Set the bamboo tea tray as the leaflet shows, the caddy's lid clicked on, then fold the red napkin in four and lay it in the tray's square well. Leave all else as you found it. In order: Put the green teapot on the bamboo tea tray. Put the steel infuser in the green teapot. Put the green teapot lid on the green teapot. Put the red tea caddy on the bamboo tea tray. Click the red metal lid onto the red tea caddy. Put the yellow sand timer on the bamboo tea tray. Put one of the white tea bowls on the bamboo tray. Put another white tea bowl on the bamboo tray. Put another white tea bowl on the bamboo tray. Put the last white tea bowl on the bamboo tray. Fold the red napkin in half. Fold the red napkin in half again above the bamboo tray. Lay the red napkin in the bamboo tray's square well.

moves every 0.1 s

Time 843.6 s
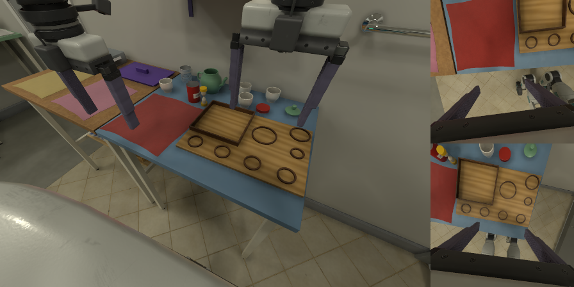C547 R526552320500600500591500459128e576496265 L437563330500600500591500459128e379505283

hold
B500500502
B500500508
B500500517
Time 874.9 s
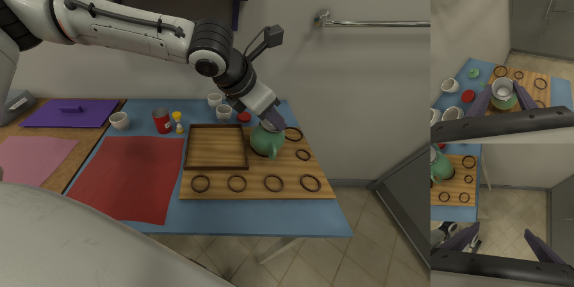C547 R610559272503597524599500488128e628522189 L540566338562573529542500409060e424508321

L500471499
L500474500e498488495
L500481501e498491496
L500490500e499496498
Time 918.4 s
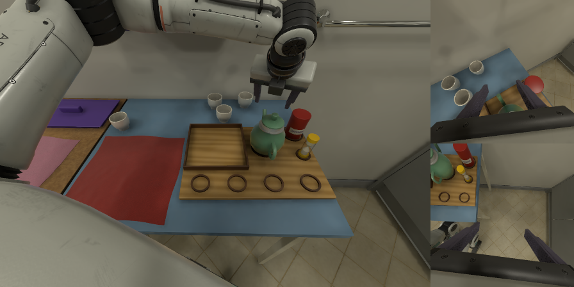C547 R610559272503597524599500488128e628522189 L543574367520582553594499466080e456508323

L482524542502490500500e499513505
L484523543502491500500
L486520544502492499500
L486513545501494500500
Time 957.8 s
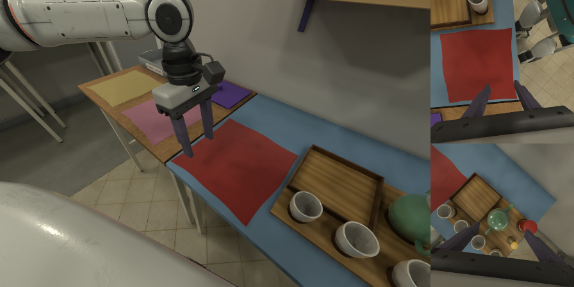C547 R610559272503597524599500488128e628522189 L490579322509599494437500422067e409514318

hold
R491500504499497500460 L501504509500500501477
R482500509498494500460 L502509519501501501500
R471500515498491500460 L503515530502502502500
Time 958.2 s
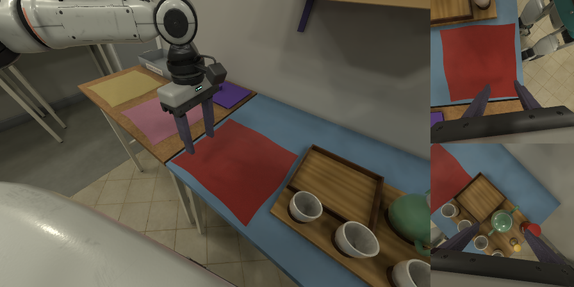C547 R605559275502597523600500495128e628520192 L490581328507600494437500423067e411515319

R461499518497488500500 L503518537503503504500
R457499520496485500460 L503522540504503504500
R456499521496483500460e493479540 L503525538504503503500e518506508
R455500521496483500460e490479541 L503522529503503502500
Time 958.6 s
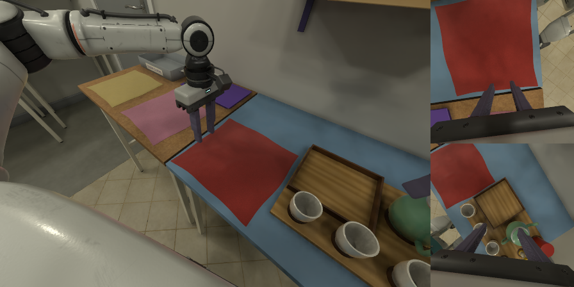C547 R585559284498599516598499518085e627512209 L492591344501600498433499426044e419518323

R456502520496483500460e487483543 L502517518503502502500
R456506520496483500470e484487544 L501509509
R457509520496484499500e482490544
R458513519497484499500e480494543
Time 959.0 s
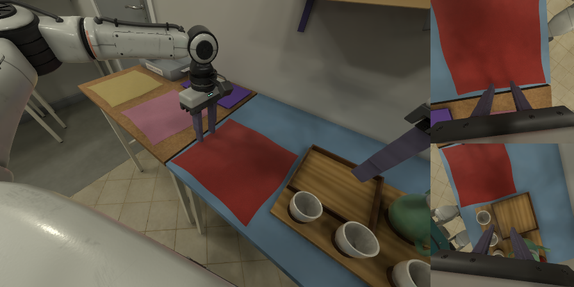C547 R566562293496600508590500543044e619505229 L492595348500600500432500427044e421520324

R459518519497485499500e478497541
R463525518497486498500
R465530517498486498500
R469534515498488499500 L500500500
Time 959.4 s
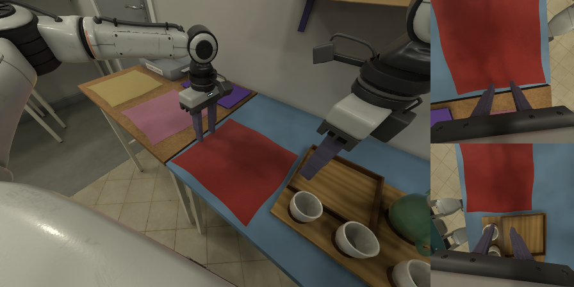C547 R549573300498600503579500562044e609506247 L492595348500600500432500426044e421519324

R473537513498489499500
R477539511499490499500
R481539509500492499500e484515521
R486531507500494499500
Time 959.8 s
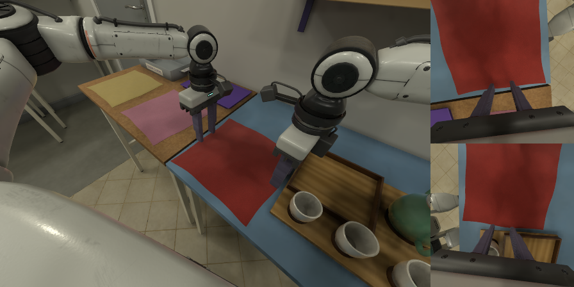C547 R540591305500600500569500572044e600513260 L492595348500600500432500426044e421520324

R491521505500496500500
R496511502
hold
hold
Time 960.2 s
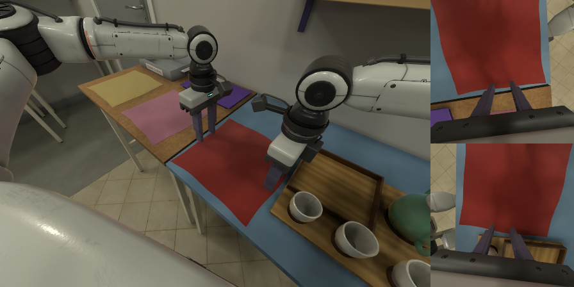C547 R538595306500600500567500574044e598516262 L492595348500600500432500427044e421520324

R500500500
R500500500
R500503500 L500503499
R501508499 L500508499
R501511499 L500511499500499500500
